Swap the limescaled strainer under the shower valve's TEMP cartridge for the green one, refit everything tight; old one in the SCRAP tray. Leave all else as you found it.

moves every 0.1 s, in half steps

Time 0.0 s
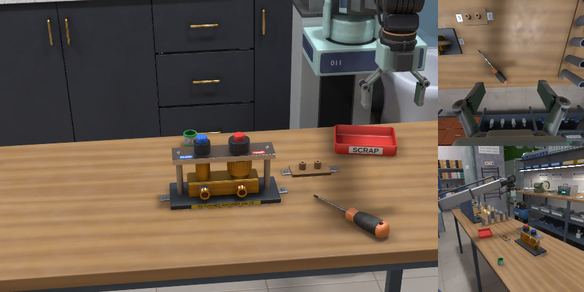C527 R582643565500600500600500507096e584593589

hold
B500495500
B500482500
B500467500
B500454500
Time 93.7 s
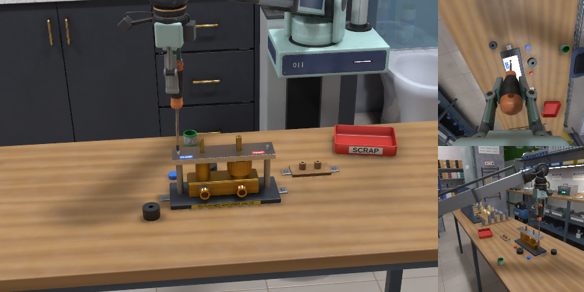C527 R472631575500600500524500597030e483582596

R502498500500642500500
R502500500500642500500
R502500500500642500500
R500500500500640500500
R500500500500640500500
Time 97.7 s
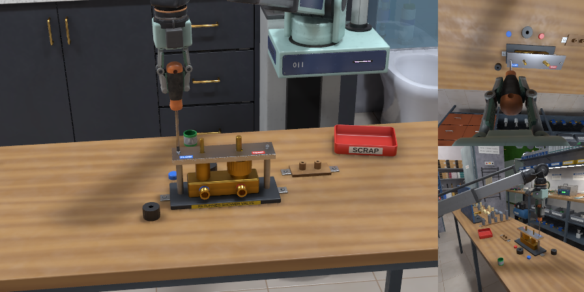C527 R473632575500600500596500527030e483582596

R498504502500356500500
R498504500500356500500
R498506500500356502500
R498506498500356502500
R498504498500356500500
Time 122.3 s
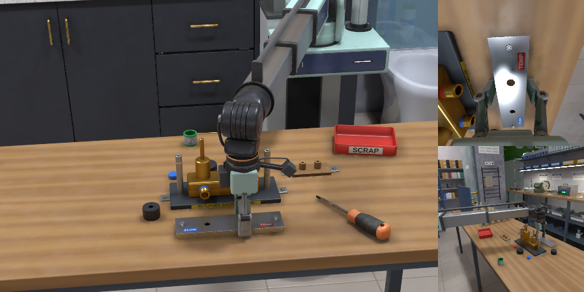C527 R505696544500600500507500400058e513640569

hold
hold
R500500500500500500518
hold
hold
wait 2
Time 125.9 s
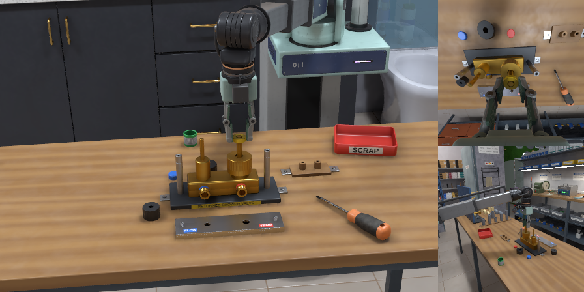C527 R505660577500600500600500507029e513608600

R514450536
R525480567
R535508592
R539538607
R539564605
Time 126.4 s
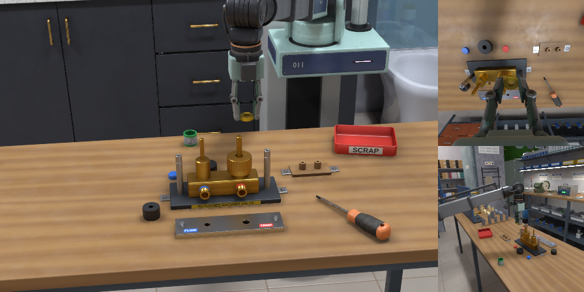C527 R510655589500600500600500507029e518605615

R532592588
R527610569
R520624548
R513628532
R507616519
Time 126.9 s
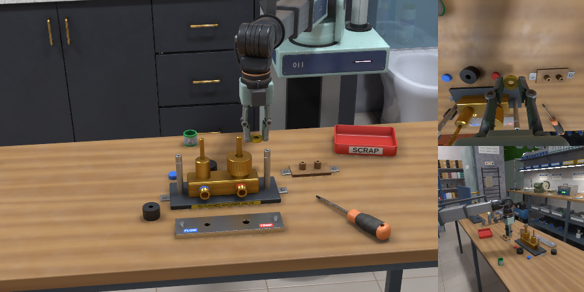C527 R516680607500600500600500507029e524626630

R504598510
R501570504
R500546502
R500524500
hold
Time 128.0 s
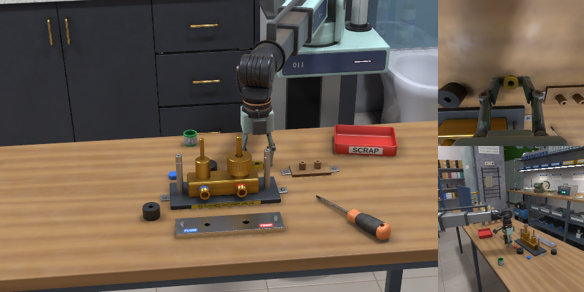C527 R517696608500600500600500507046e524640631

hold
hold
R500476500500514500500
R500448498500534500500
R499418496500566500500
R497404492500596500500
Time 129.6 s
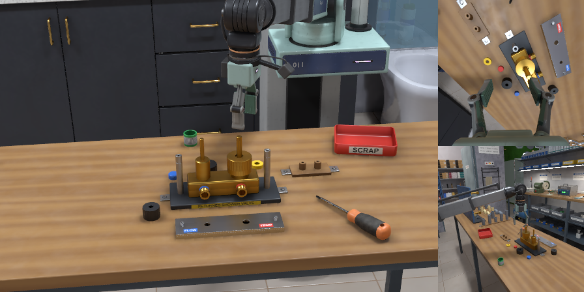C527 R509657586500600500463500407070e516606609

R476546439500608500500
R485566458500608500500
R492574477500596500500
R496572488498574500500
R497562496498544500500
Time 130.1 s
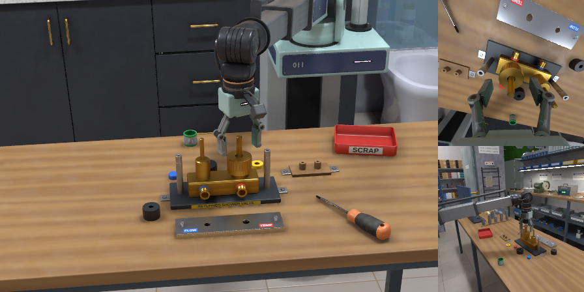C527 R505670577500600501410501457070e513617600

R500552500
R500532502500506500500
R500514500500502500475
hold
hold
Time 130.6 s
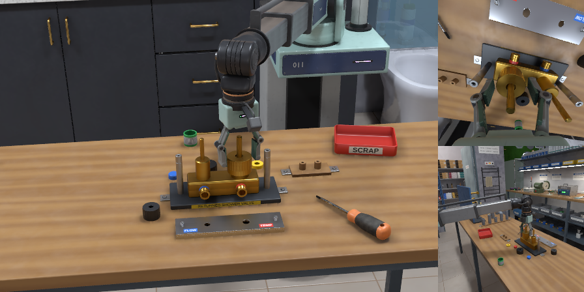C527 R505676577500600500406500466055e513623600

hold
hold
hold
hold
R500500500500500500490
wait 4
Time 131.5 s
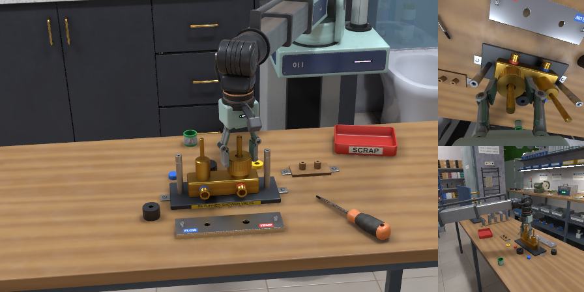C527 R505676577501600500406501466053e513623600

R500500500500450500500
R500500500500400500500
R500500500500362500500
R500500500500352500500
R500500500500352500500
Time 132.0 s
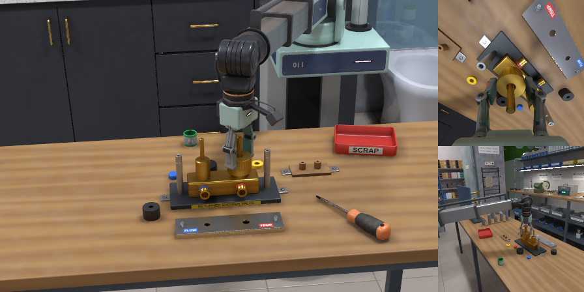C527 R505676577500600500449501414053e513623600

R500500500498352500500
R500500500498352500500
R500500500500352500500
R500500500500352500500
R500500500500352498500
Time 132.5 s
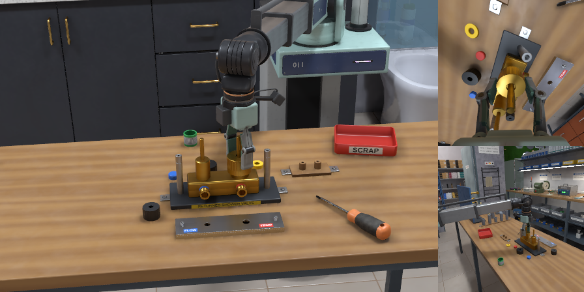C527 R505676577500600500555501416053e513623600

R500500500500352498500
R500500500500352498500
R500500500500352498500
R500500498500352498500
R500500498500352498500
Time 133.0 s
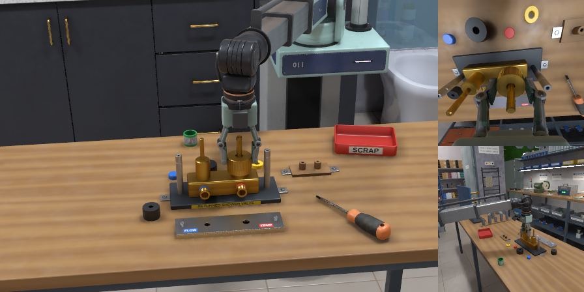C527 R505676577499600500599501513053e513623600

R500500498500352498500
R500500500500352498500
R500500500500352498500
R500500500502352498500
R500500500502352500500
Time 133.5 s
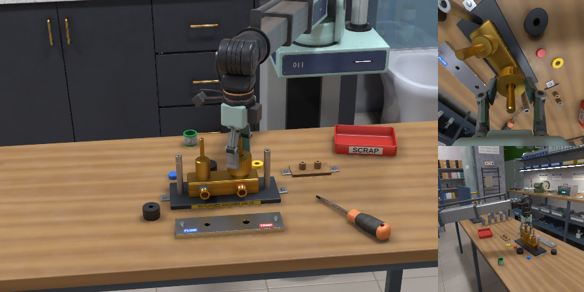C527 R505676577500600500532500595053e513622601

R502500500502352500500
R502500500500360500500
R502500500500402500500
R500500500500448500500
hold
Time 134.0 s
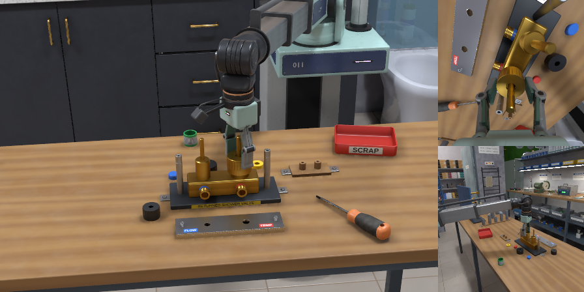C527 R505676577500600500448500586053e513622601

hold
hold
R502502500500500500510
hold
hold
hold
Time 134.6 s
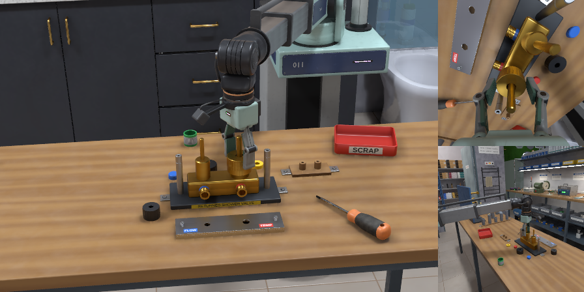C527 R505676577500600500446500584063e513623601

R498500500500508500500
R498498500500550500500
R500500500502598500500
R500500500502632500500
R500500500500644500500
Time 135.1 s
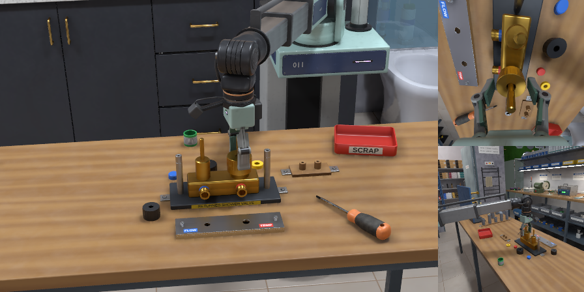C527 R505676577500600500490500600063e513623600

R500500500500646502500
R500500500500648500500
R500500500500648500500
R500500500500648500500
R500500500500648500500
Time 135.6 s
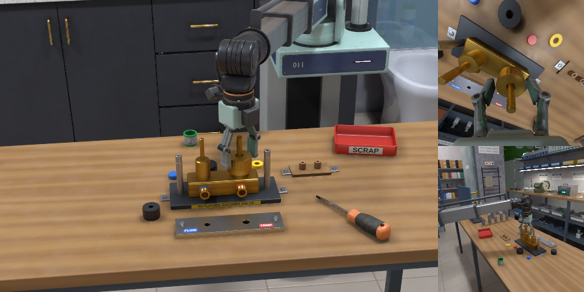C527 R505676577500600500579500562063e513623601

R500500500500648500500
R500500500500648500500
R500500500500648500500
R500500500500648500500
R500500500500648500500
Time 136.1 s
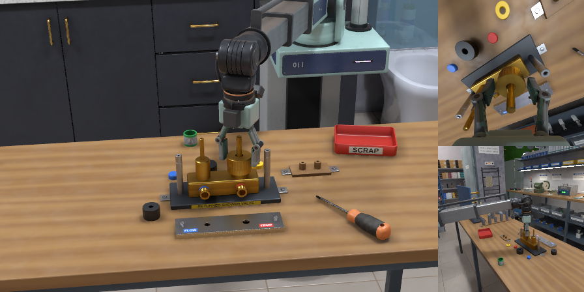C527 R505676577500600500590500456063e513623600

R500500500500648500500
R500500500500648500500
R500500500500648500500
R500500500500646500500
R500500500500646500500
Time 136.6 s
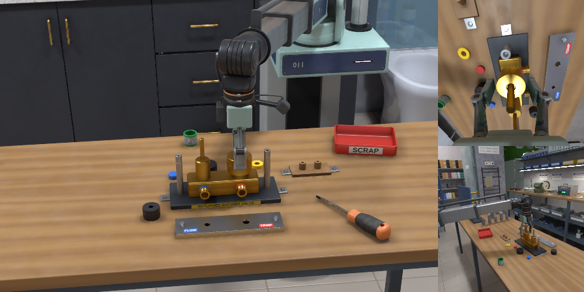C527 R505676577500600500489500401063e513623600

R500500500500648500500
R500500500500648500500
R500500500500640500500
R500500500500598500500
R500500500500552500500
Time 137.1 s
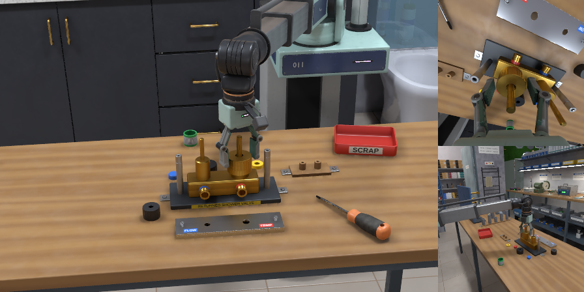C527 R505676577500600500409500459063e513623600

hold
hold
hold
R500500500500498500482
hold
hold
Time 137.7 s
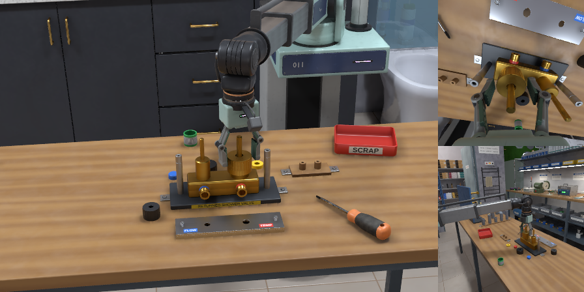C527 R505676577500600500406500465063e513623600

hold
hold
hold
R500500500500492500500
R500500500500452500500
R500500500500404500500
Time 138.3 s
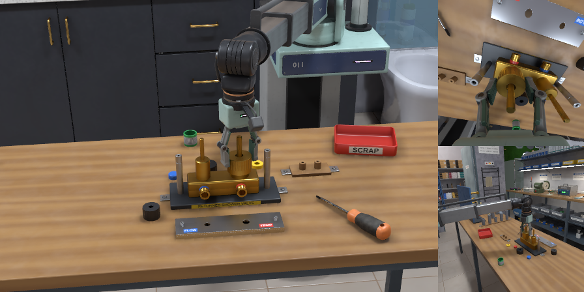C527 R505676577500600500407500462053e513623600

R500500500500368500500
R500500500500356500500
R500500500500352500500
R500500500500352500500
R500500500500352498500
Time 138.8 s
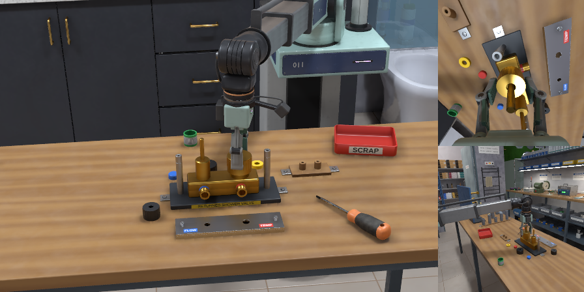C527 R505676577500600500480500402053e513622600

R500500500500352498500
R500500500500352500500
R500500500500352500500
R500500500500352500500
R500500500500352500500
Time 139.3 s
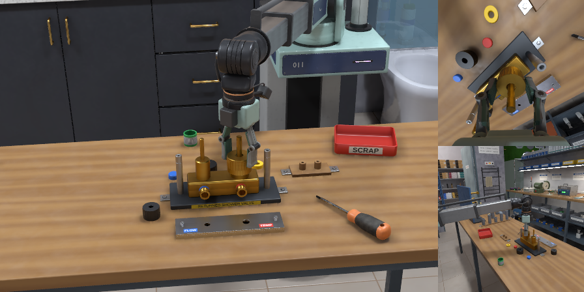C527 R505676577500600500580500439053e513622600

R500500500500352500500
R500500500500352500500
R500500500500352500500
R500500500500352500500
R500500500500352500500
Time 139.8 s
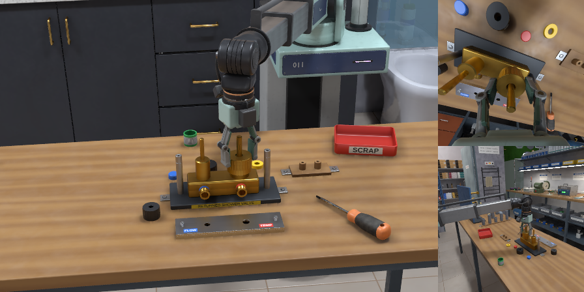C527 R505676577500600500584500555053e513622600

R500500500500352500500
R500500500500352500500
R500500500500352500500
R500500500500352500500
R500500500500360500500
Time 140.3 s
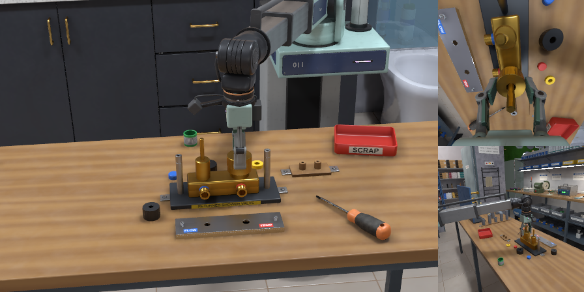C527 R505676577500600500499500600053e513622601

R500500500500402500500
R500500500500448500500
hold
hold
hold
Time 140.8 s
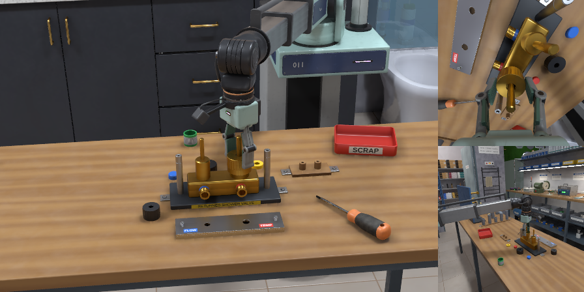C527 R505676577500600500446500584053e513622601

R500500500500500500510
hold
hold
hold
R500500500500510500500
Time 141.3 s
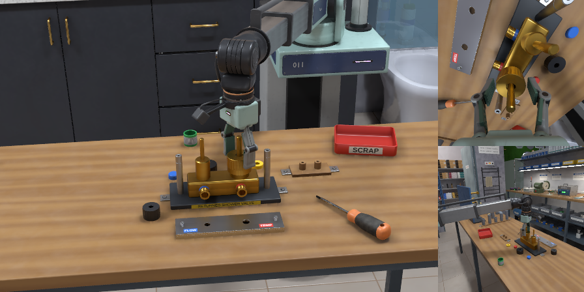C527 R505676577500600500446500584063e513622601

R500500500500550500500
R500500500500598500500
R500500500500630500500
R500500500500644500500
R500500500500648500500
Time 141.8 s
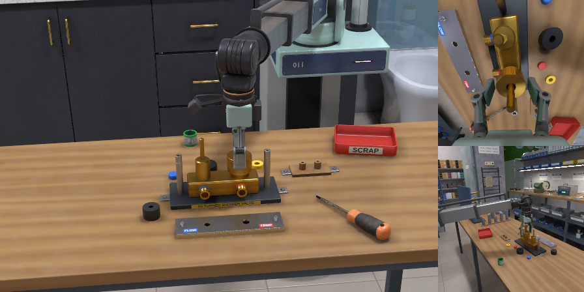C527 R505676577500600500512500599063e513622601

R500500500500648500500
R500500500500648500500
R500500500500648500500
R500500500500648500500
R500500500500648500500
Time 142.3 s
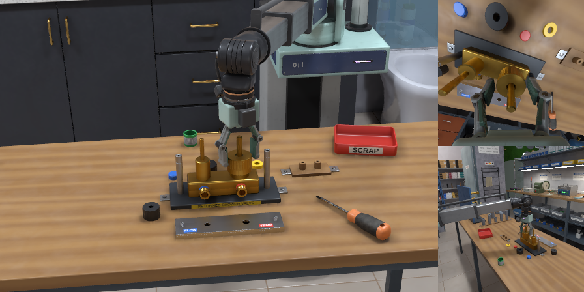C527 R505676577500600500595500532063e513622600

R500500500500648500500
R500500500500648500500
R500500500500648500500
R500500500500648500500
R500500500500648500500
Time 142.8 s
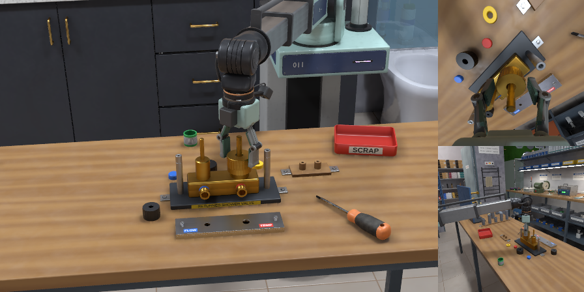C527 R505676577500600500578500437063e513622600

R500500500500646500500
R500500500500646500500
R500500500500648500500
R500500500500648500500
R500500500500648500500
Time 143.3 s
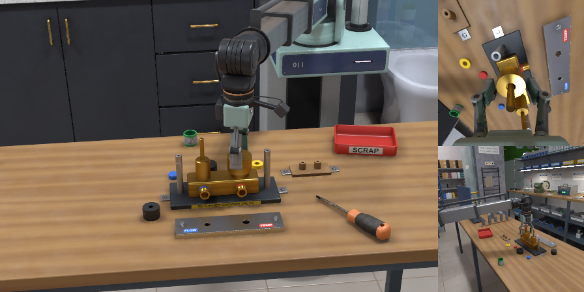C527 R505676577500600501467501406063e513622600

R500500500500648500500
R500500500500640500500
R500500500500598500500
R500500500500550500500
hold
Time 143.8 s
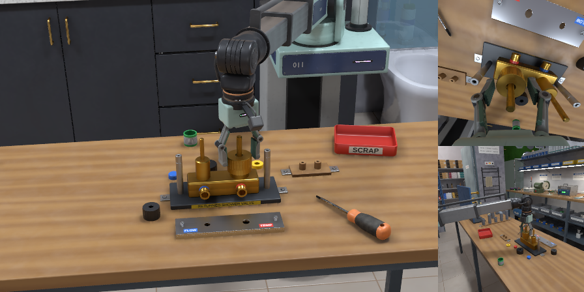C527 R505676577501600500407501464063e513622600

hold
hold
R500500500500500502482
hold
hold
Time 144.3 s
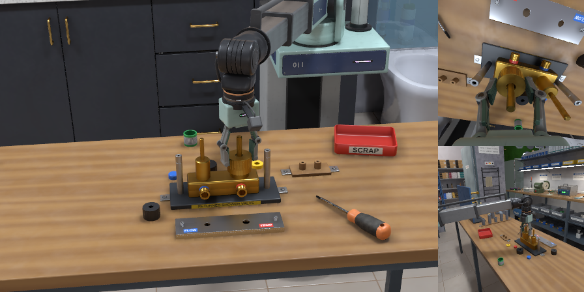C527 R505676577500600500406500465053e513622600

hold
R500500500500492500500
R500500500500450500500
R500500500500402500490
R500500500500368500500
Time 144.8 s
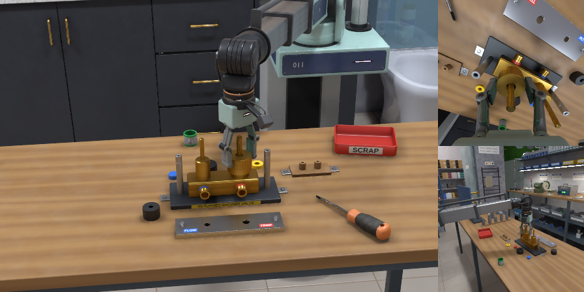C527 R505676577500600500418500443053e513622600

R500500500500356498500
R500500500500354498500
R500500500500354498500
R500500500500352500500
R500500500500352500500
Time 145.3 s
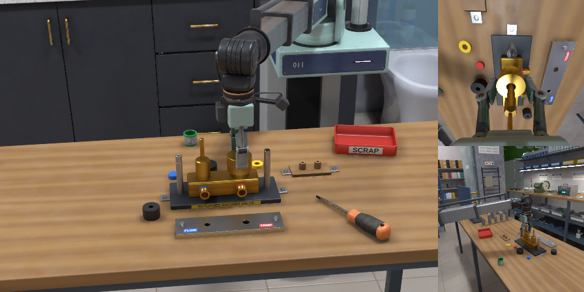C527 R505676577500600500524500403053e513622600

R500500500500352500500
R500500500500352500500
R500500500500352500500
R500500500500352500500
R500500500500352500500
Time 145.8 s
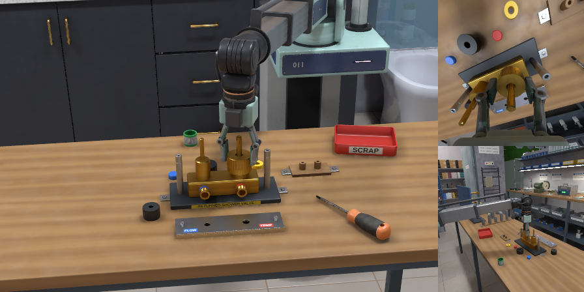C527 R505676577500600500598500480053e513622600

R500500500500352500500
R500500500500352500500
R500500500500352500500
R500500500500352500500
R500500500500352500500
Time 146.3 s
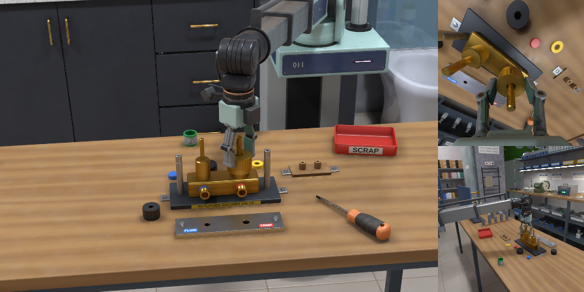C527 R505676577500600500570500572053e513622600

R500500500500352500500
R500500500500352500500
R500500500500352500500
R500500500500360500500
R500500500500402500500
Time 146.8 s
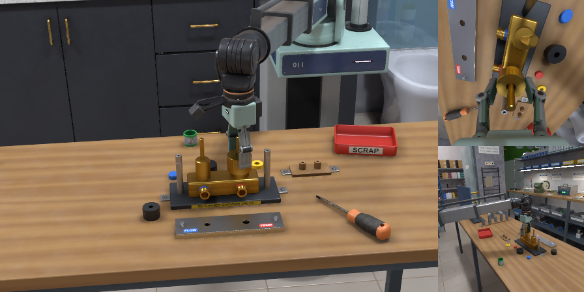C527 R505676577500600500467500594053e513622601

R500500500500448500500
hold
hold
hold
R500500500500500500510
hold
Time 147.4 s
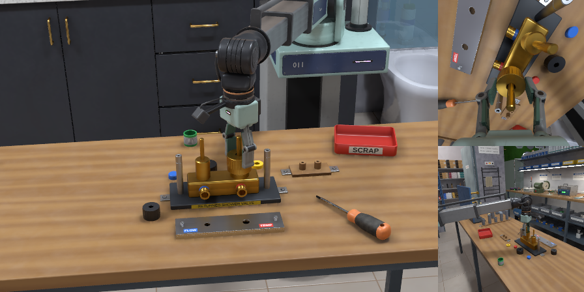C527 R505676577500600500446500584053e513622601

hold
hold
R500500500500508500500
R500500500500550500500
R500500500500598500500
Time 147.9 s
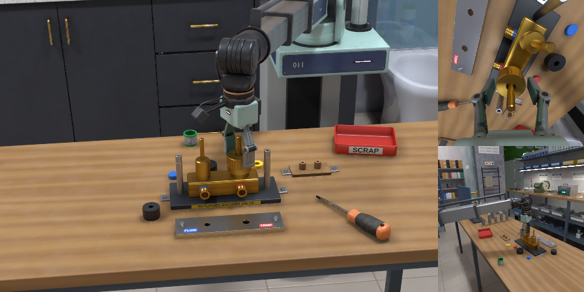C527 R505676577500600500454500589063e513622601

R500500500500632500500
R500500500500644500500
R500500500500646500500
R500500500500648500500
R500500500500648500500
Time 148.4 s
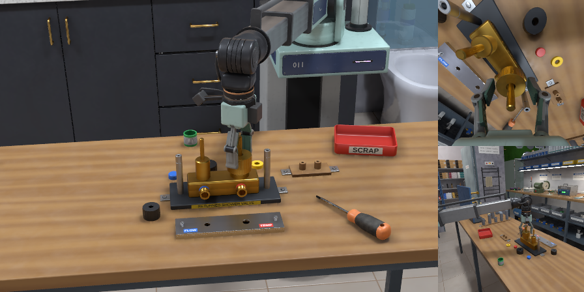C527 R505676577500600500554500584063e513622601

R500500500500648500500
R500500500500648500500
R500500500500648500500
R500500500500648500500
R500500500500648500500
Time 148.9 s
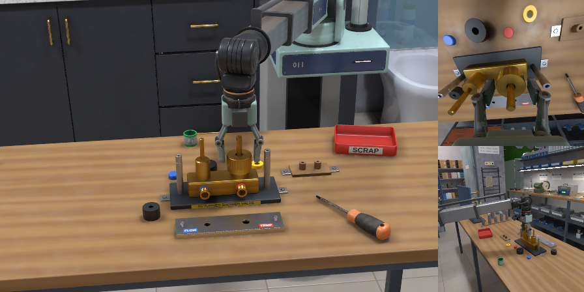C527 R505676577500600500599500488063e513622600

R500500500500648500500
R500500500500648500500
R500500500500648500500
R500500500500648500500
R500500500500648500500
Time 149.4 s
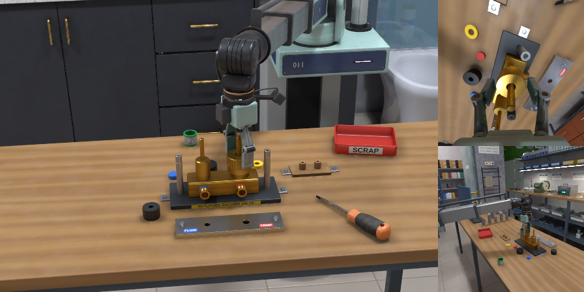C527 R505676577500600500533500406063e513622600

R500500500500646500500
R500500500498646500500
R500500500498648500500
R500500500500648500500
R500500500500640500500
